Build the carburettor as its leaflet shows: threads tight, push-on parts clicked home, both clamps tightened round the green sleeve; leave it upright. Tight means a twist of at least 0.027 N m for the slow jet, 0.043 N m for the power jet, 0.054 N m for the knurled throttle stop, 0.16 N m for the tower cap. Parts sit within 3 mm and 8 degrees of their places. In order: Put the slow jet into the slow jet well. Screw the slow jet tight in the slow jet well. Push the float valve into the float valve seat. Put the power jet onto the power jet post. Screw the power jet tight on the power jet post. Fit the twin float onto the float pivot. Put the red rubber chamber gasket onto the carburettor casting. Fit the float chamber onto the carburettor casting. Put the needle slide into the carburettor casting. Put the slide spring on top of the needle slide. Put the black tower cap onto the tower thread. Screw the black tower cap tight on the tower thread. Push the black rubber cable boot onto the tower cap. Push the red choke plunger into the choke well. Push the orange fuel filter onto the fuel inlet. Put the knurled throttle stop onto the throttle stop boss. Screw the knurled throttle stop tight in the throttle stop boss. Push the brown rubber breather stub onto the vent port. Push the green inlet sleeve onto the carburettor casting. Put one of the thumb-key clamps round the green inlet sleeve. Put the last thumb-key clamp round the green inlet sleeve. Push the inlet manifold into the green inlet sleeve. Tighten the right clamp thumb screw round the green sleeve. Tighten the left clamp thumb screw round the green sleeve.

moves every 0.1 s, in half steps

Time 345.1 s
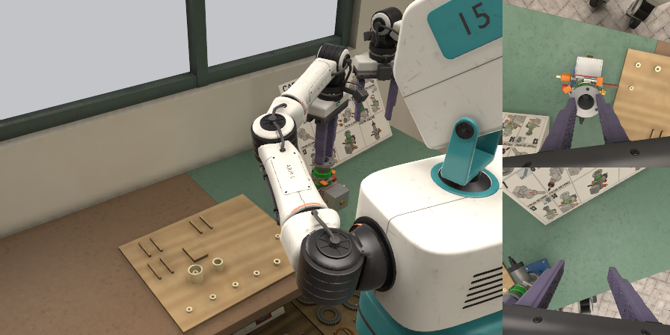C534 R582671567500600500600500509074e630618511 L546682532500600500445500416034e512629467

L500512500
L500518500
L500522500500500500500
L501528501
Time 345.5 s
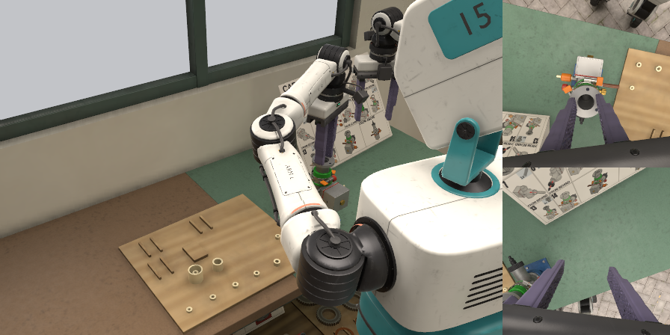C534 R582671567500600500600500509074e630618511 L546682531500600500445500416034e511630467

L501532501
L501536501
L500502503
hold
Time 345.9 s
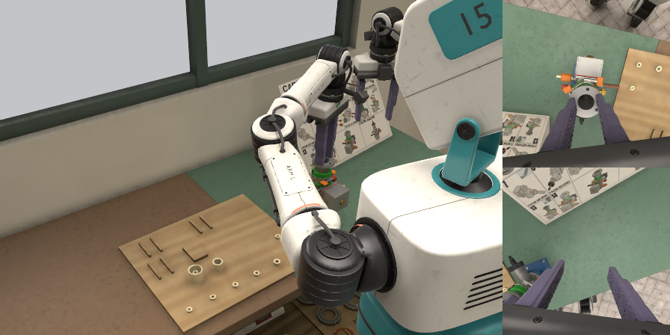C534 R582671567500600500600500509074e630618511 L546682531500600500445500416034e512630467

hold
hold
hold
hold
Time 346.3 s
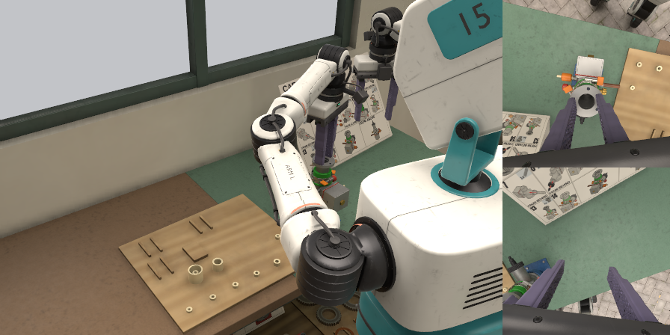C534 R582671567500600500600500509074e630618511 L546682532500600500445500416034e512630467

L501482499500494497480
L503464497504486493500
L504458496510472487500
L506466494512460480500
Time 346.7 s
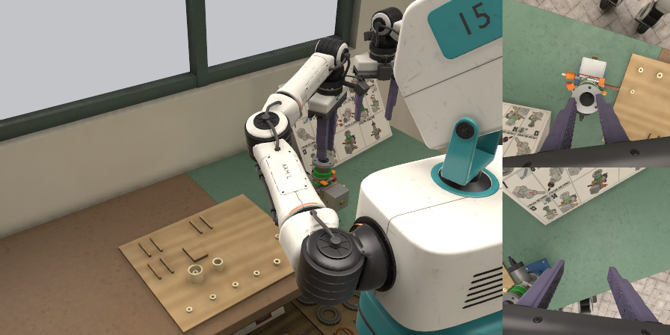C534 R582671567500600500600500509074e630618511 L546676531504600504456506411025e507628465

L506474492510454476500
L504482487510452473500
L506490483509452472500
L505494482505452470500
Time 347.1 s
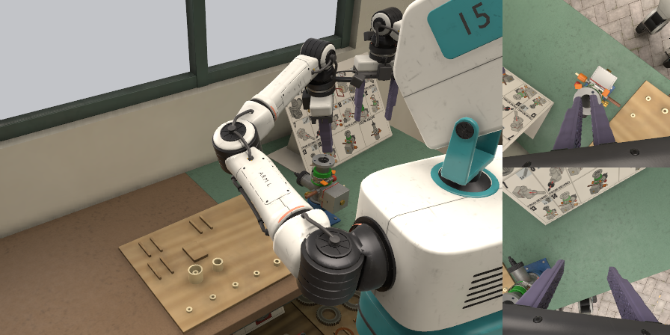C534 R582671567500600500600500509074e630618511 L547672529518597516487518403014e493631459

L505498482503454469500
L503502483502454468500
L502506482501456466500
R497500497500498500500 L500508480499458465500
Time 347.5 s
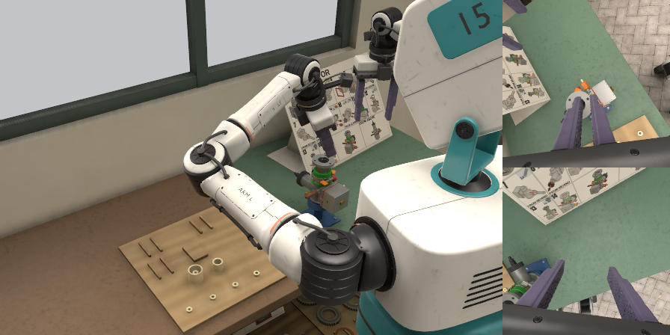C534 R582671567500600500600500509074e630618511 L548672525534589530532519407014e480638451

R483500483500492500500 L499508482498458463500
R467500465500484500500 L499510482497458462500
R451496450500470500500 L499512482494462459500
R443490438500456500500 L498514483492464457500
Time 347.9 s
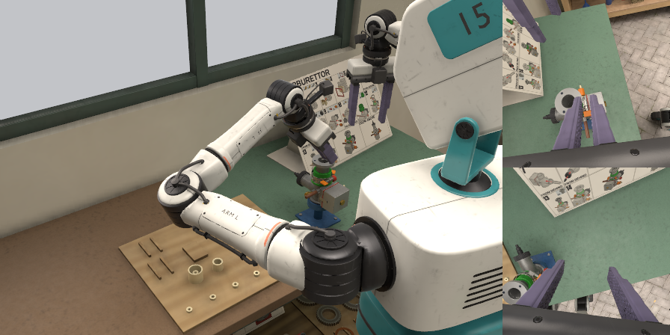C534 R576671560500600500597500523074e631617511 L548674520548578541562503422014e470648440

R438488432500450500500 L496514484492464457500
R435490432500448500500 L495516486491466459500
R429492432497450500500 L495516486488468456500
R426496432497454500500 L493516487488470453500
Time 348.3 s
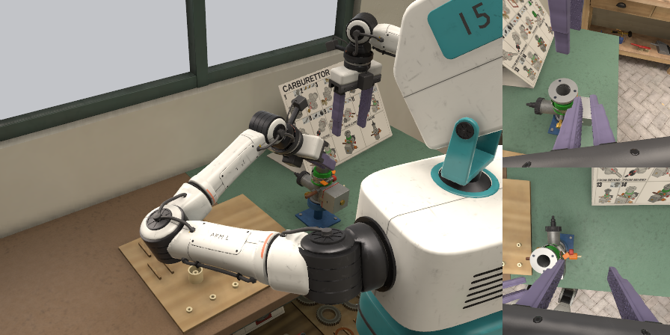C534 R563669547500600501584499554074e625615509 L547677517557565549576479439014e464658427

R426506435500458500500 L490518487488472453500
R432514441500462500500 L492518489485474453500
R453522459499470501500 L492518489485476453500
R473526481499478501500 L490518493484478452500
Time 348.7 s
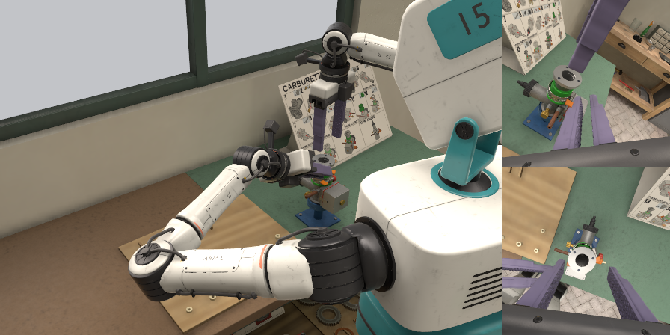C534 R547671533500600500562500579074e616616506 L545681514568545558572442462014e461667413

R490516493 L490520493483480450500
R499504499 L489520494483482450500
L487520496483486450500
L487520498483488450500
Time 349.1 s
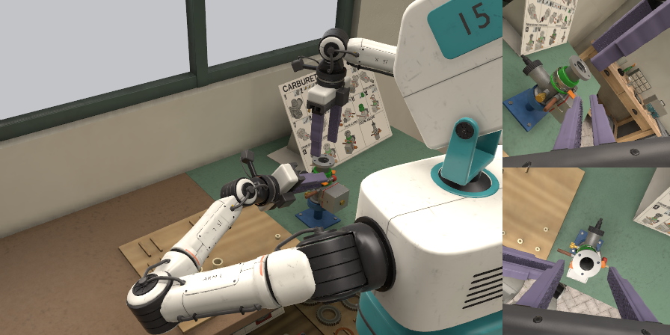C534 R546673532500600500558500582074e615618507 L543686513573526563547414481014e462675403

L487520501481490449500
L490520504481492449500
L490524510484494452500
L494526517484498457500
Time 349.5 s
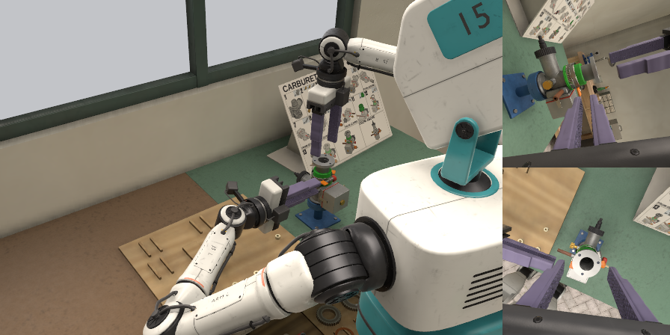C534 R546673532500600500558500582074e616618507 L540690514576506565512401496014e470688397

L509520524489500474500
L522512529
L518506519
hold
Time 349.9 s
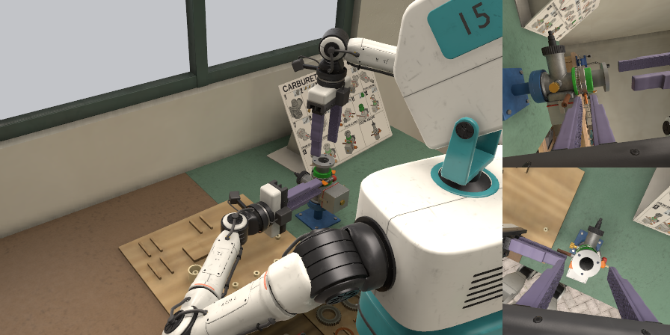C534 R546673532500600500558500581074e616618507 L543693519576500565500400500014e475693402

L500500500
hold
R500504500
R500518500
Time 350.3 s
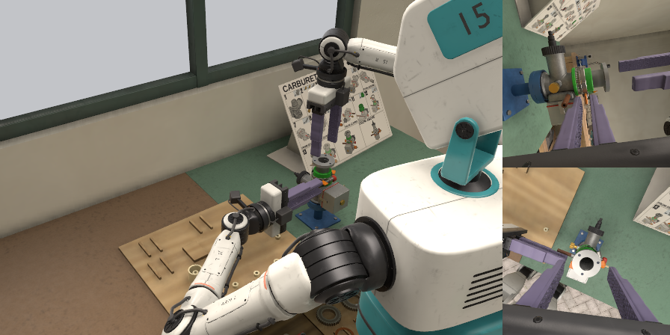C534 R546674532500600500558500582074e616618507 L543693519576501565500400500014e475693402

R503532500500498500500
R503538500
R503538500
R500532500
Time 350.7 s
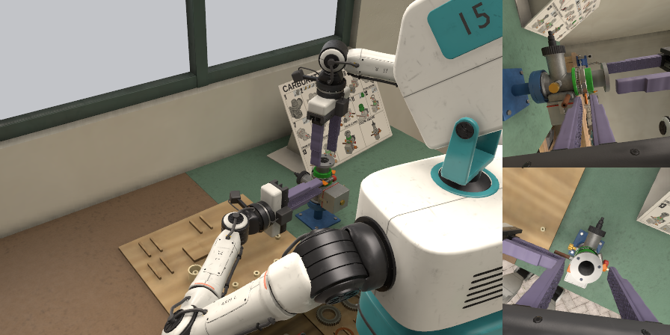C534 R546681532500600500557500582074e617621508 L543693519576501565501400500014e475693402

R500522500
R500510500
hold
hold
R500500500500500500460
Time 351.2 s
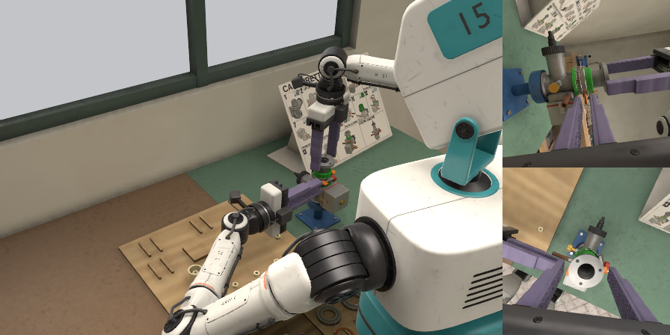C534 R546684532500600500557500582074e617623509 L543693519576501565501400500014e475693402

R500500500500500500460
R500500500500500500460
R500500500500500500460
R500500500500500500490
R500500500500500500490
R500500500500500500490
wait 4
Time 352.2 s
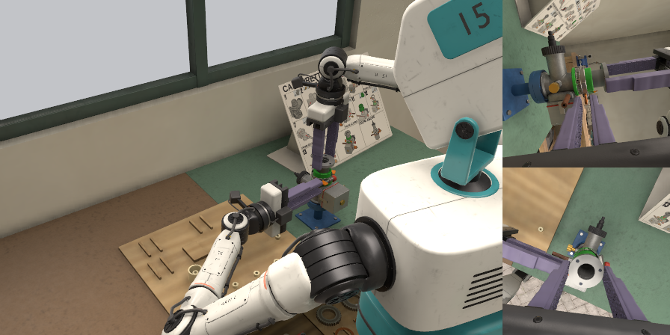C534 R546684532500600500557500582057e617623509 L543693519576501565501400500014e475693402

L507500507501500499497
L515500513501498499497
L515500513
L513500510
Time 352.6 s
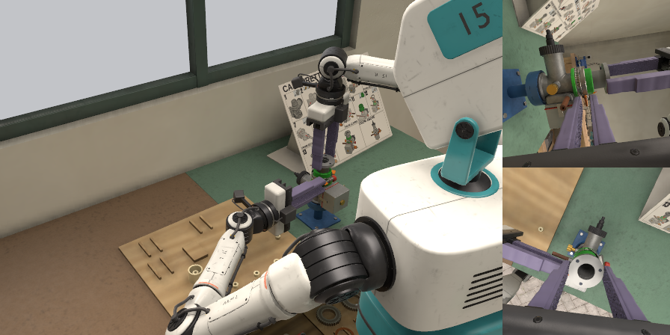C534 R546684532500600500557500582057e617623509 L545693521576500566500400500014e476694404

L507500507
hold
L500500500
L500500500500500500489
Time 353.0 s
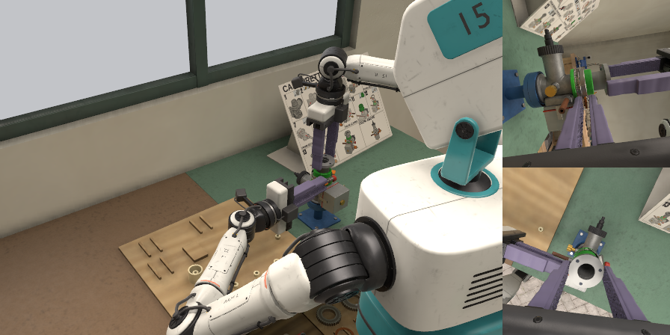C534 R546684532500600500557500582057e617623509 L546693522575500566500400500011e477694405

hold
hold
hold
L504500493513504510500
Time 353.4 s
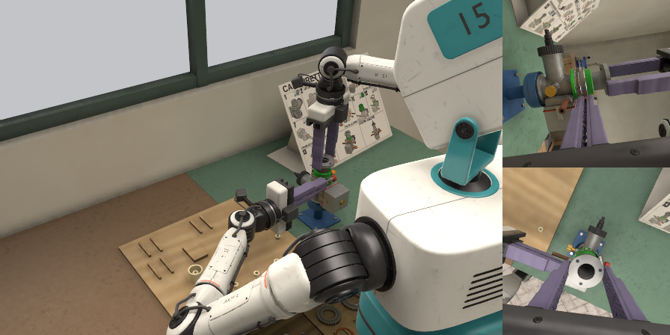C534 R546684532500600500557500582057e617623509 L546693522576500565501400498003e477694405

L507500487528506523500
L506500492549502542500
L506500494567502555500
L503500494575502561500
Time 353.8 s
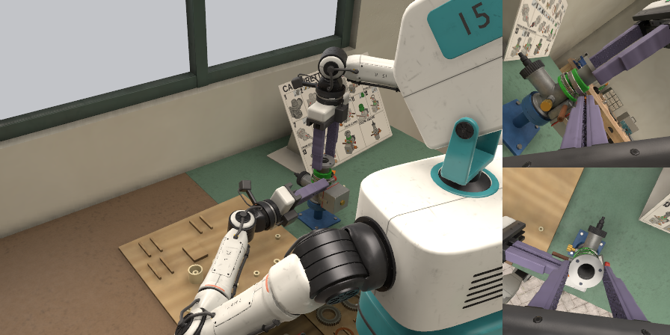C534 R546684531500600500557500582057e617623509 L547693521577500564534415459003e480697404

L504500496577502562500
L504502496577502562500
L504500496577502562500
L504500496577502562500
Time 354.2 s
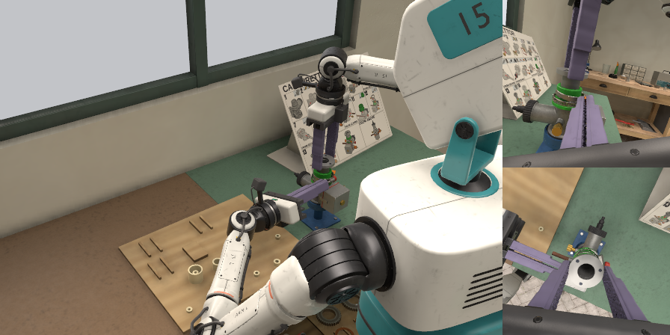C534 R546684531500600500557500582057e617623509 L547693521577499564562474426003e485702403

L503500494577502562500
L503502497575502564500
L503502497577502565500
L504500496578502564500
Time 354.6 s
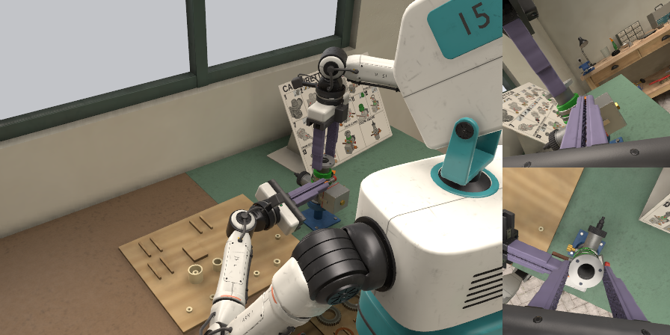C534 R546684531500600500557500582057e617623509 L547693521577500564556548433003e490705404

L503500497577502562500
L503500497577502562500
L503500497577502562500
L503502497577500562500
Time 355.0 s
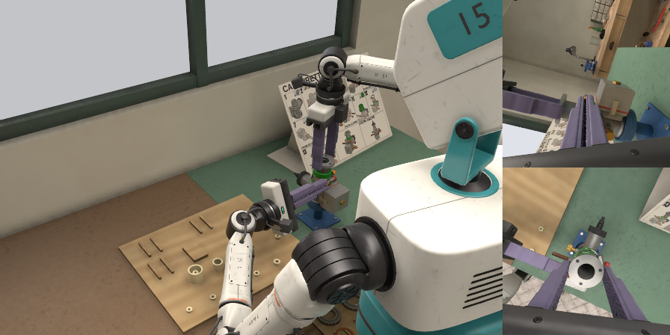C534 R546684531500600500557500582057e617623509 L547693521577500564520595477003e495708404

L503500497571500559500
L501500499545502538500
L499500501511502509500
L499500504472502477500
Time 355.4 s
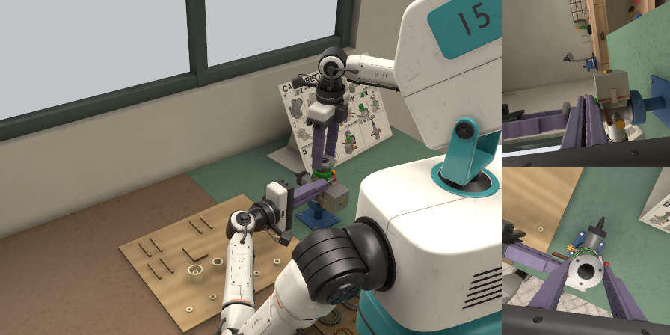C534 R546684531500600500557500582057e617623509 L547693521577500564502600499003e497709404

L497500506447502457510
L496500504461500468509
L497500503
hold
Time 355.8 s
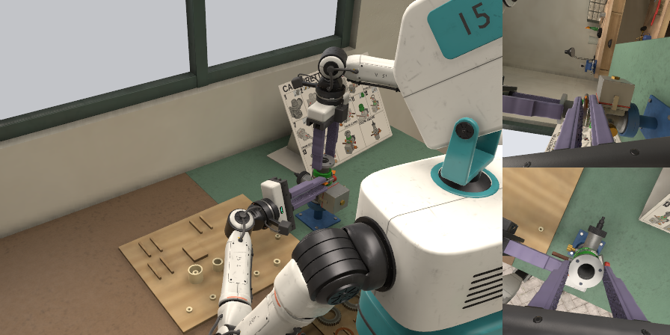C534 R546684531500600500557500582057e617623509 L546693522577500564520595476012e495708405

L499500499499500499500
L493500496487500490500
L489500491474500478500
L493500493448500458500
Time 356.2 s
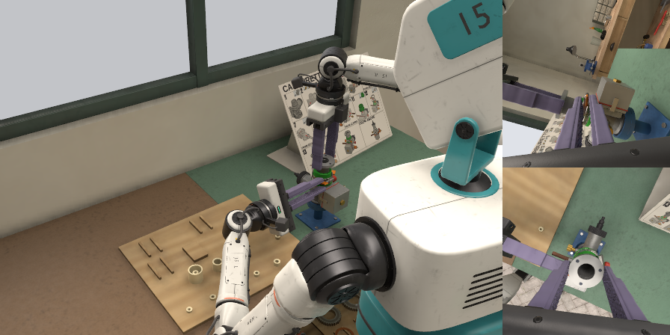C534 R546684531500600500557500582057e617623509 L545693521577500564528590467012e494707404

L497500497428500442500
L500500500421500435500
L500500500419500433500
L499500501418500432500
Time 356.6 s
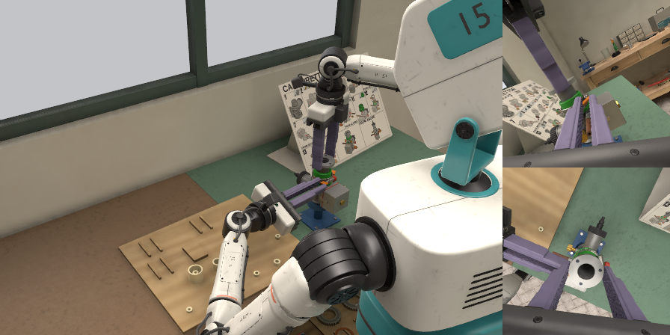C534 R546684531500600500557500582057e617623509 L545693520577500564561527426012e489704403

L500500500418502432500
L500500500418502432500
L499500501419500433500
L500500500418500435500
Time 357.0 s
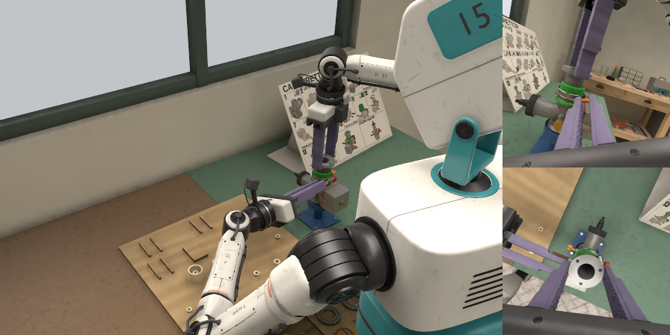C534 R546684531500600500557500582057e617623509 L544693520577500563554448434012e483700403

L500500500416500433500
L500500500418500432500
L500500500419500433500e483482502
L500500500418500435500
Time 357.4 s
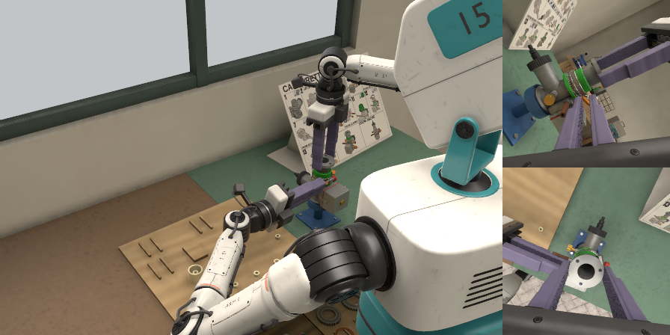C534 R546684531500600500557500582057e617623509 L545693520577500564513402484012e478696404

L500500503422500436500
L506500506442500451500
L510500510462500470488
L508500506480500485500
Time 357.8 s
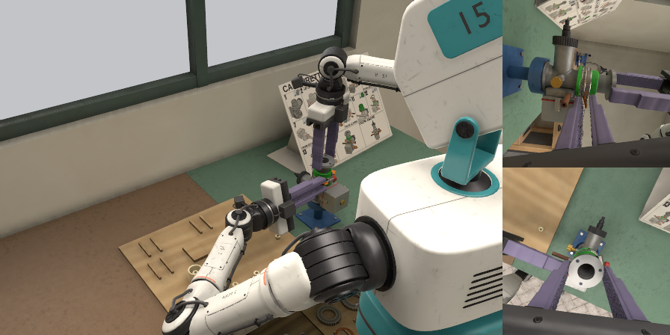C534 R546684531500600500557500582057e617623509 L546693521577499564482404521012e475692406

hold
hold
hold
L501500501
hold
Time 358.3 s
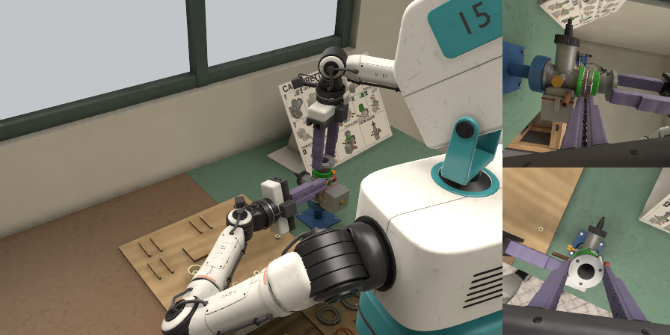C534 R546684531500600500557500582057e617623509 L546693522577500564480405524003e475692406

hold
hold
L503500494513500510500
L507500490529500525500
L507500493553500543500
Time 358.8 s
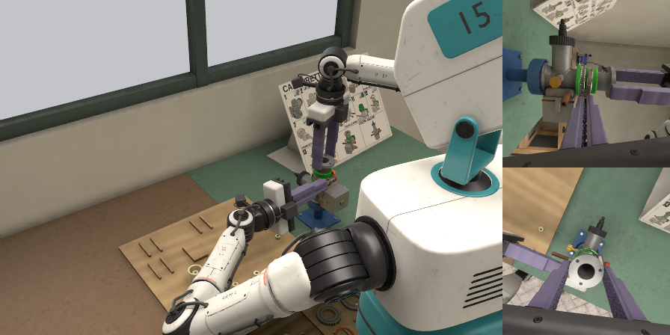C534 R546684531500600500557500582057e617623509 L547693521577500564489401513003e475693405

L504500496574502559500
L504502496582504568500
L504502496583502570500
L504502496585502568500
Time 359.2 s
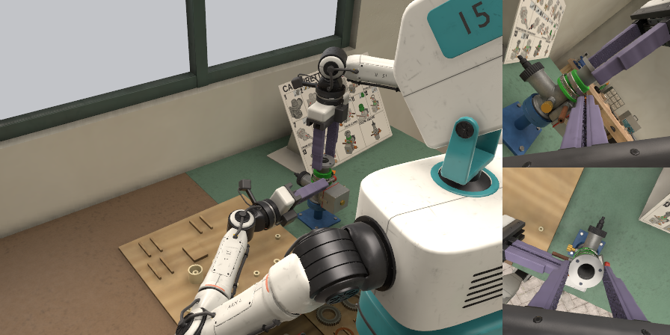C534 R546684531500600500557500582057e617623509 L547693521576500564536417457003e481698404

L504502496585502568500
L504502496583502570500
L504500496585502571500
L504502496585502571500
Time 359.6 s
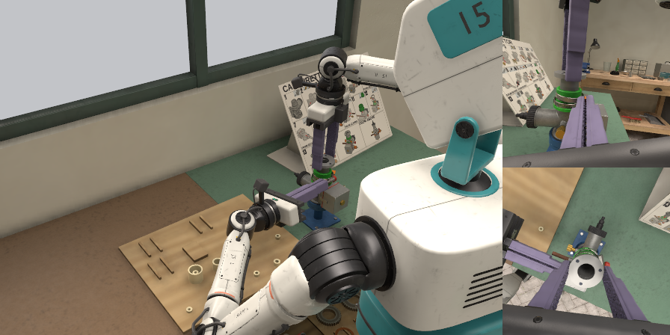C534 R546684531500600500557500582057e617623509 L547693521577500564564486424003e487703403

L504502496583502570500
L504502496583502570500
L503502497583502570500
L503500497585502568500
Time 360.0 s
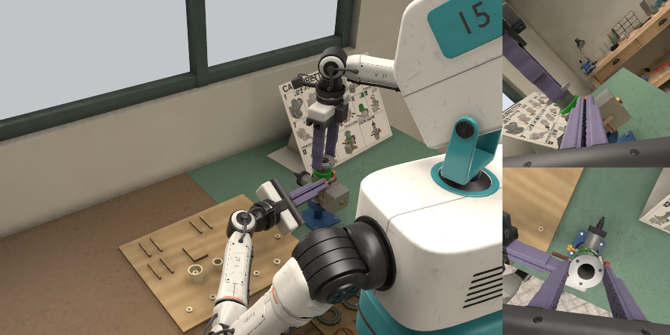C534 R546684531500600500557500582057e617623509 L547693521577500564549564441003e492706403

L503500497585502571500
L503502497585500571500
L503502497578502564500
L501502499549502539500
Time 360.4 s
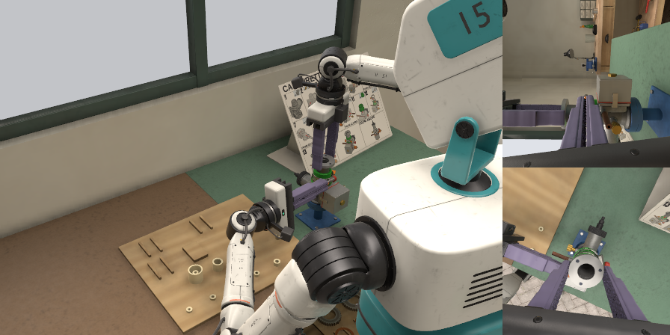C534 R546684531500600500557500582057e617623509 L547693521576500564510599489003e497709404

L500500503513502510500
L499500504472502480500
L497500506448502458510
L496500504461500468509
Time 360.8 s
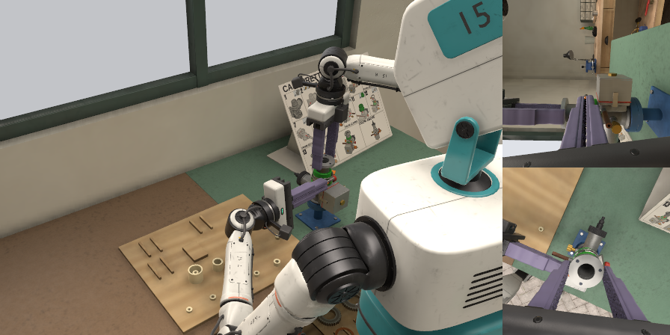C534 R546684531500600500557500582057e617623509 L546693521578500563515597482003e496708405

hold
hold
L500500500499500499500
L493500496487500490500
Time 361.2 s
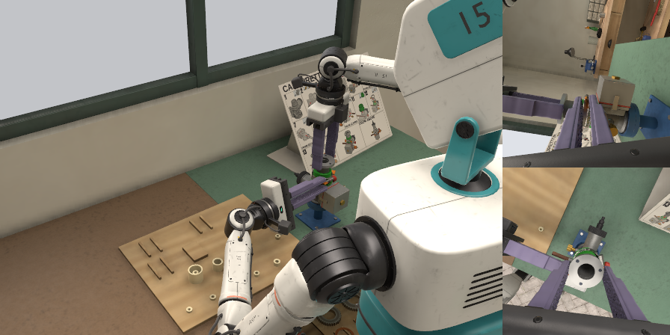C534 R546684531500600500557500582057e617623509 L546693522577500563520595476012e495707405

L489502491474500478500
L490500493448500458500
L497500497429500441500
L500500500421500435500
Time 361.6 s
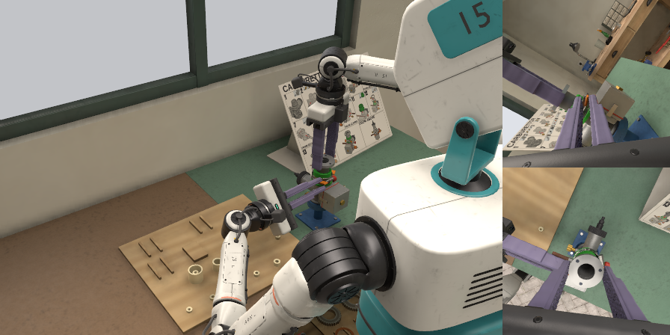C534 R546684531500600500557500582057e617623509 L544693520577500564546570445012e492706403

L500500500419500433500
L500500500418500432500
L500500500418502432500
L500500500419502433500
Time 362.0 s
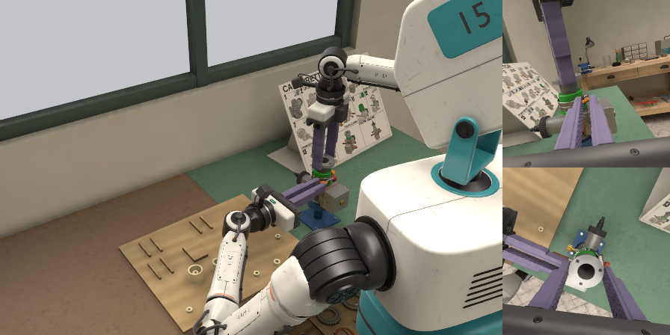C534 R546684531500600500557500582057e617623509 L544693520577499563563496423012e486702403

L499500501418500435500
L500500500416500433500
L500500500418500432500
L500500500419500433500
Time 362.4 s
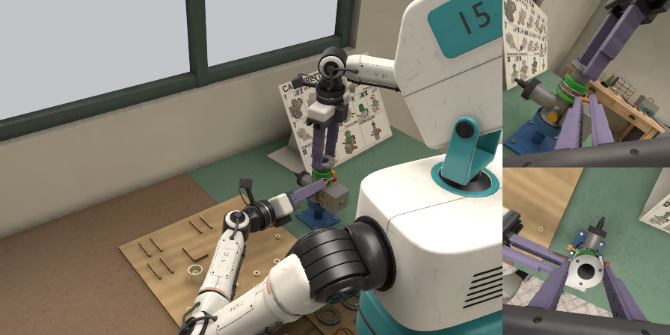C534 R546684531500600500557500582057e617623509 L544693520577499564541424449012e481698403

L500500500418500435500
L500500500418500435500
L500500503422500436500e483482505
L506500506442500451500
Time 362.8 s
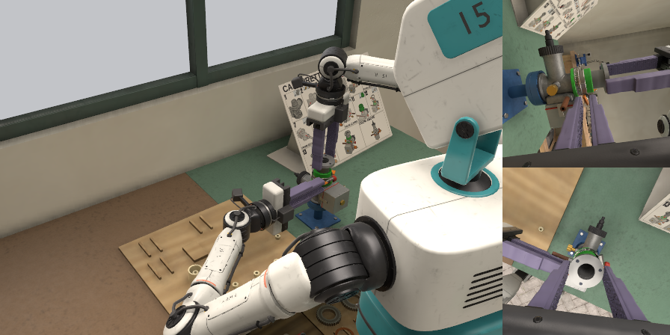C534 R546684531500600500557500582057e617623509 L544693520577500564495400506012e475693404

L511500509462500470488
L510500507480500485500
hold
L500500500
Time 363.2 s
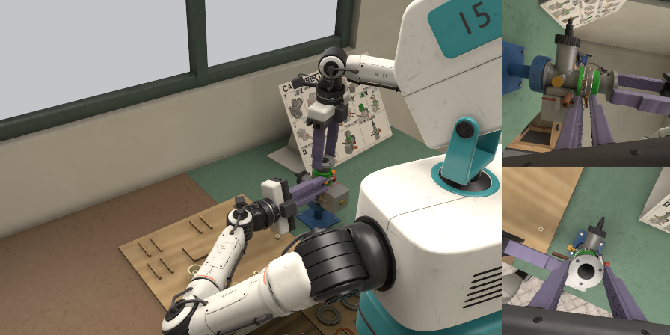C534 R546684531500600500557500582057e617623509 L546693522577500564480405524012e475692406

hold
hold
hold
hold
L504500496513500510500
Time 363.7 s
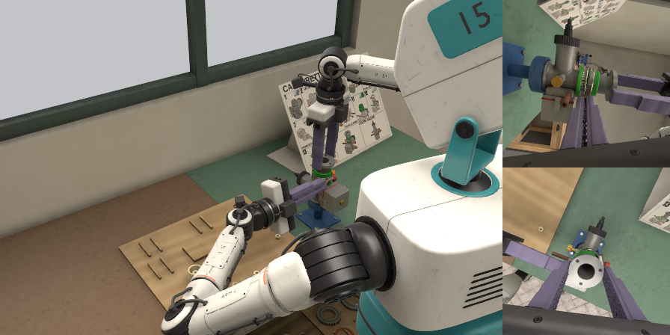C534 R546684531500600500557500582057e617623509 L546693522577500564482404522003e475692406

L509500492529500522500
L506500494554500542500
L504502496572502561500
L503502497582502568500
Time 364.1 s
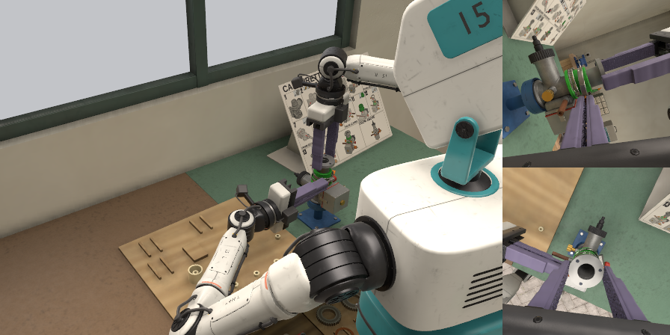C534 R546684531500600500557500582057e617623509 L547693521577500564518404478003e478695405

L504500496585502568500
L504502496583502570500
L504502496583502570500
L504502496583502570500
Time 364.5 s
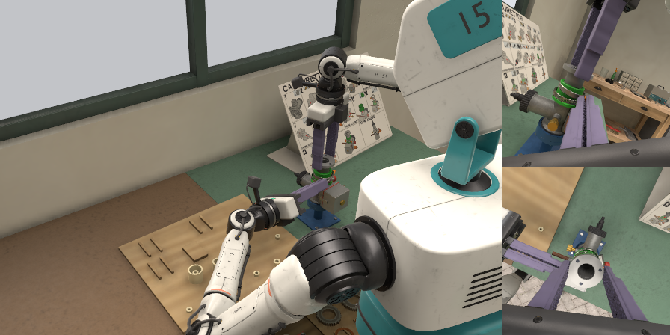C534 R546684531500600500557500582057e617623509 L547693521577500564558456431003e484700404

L504502496583502570500
L504502496586502570500
L504502496586502570500
L504502496583502570500
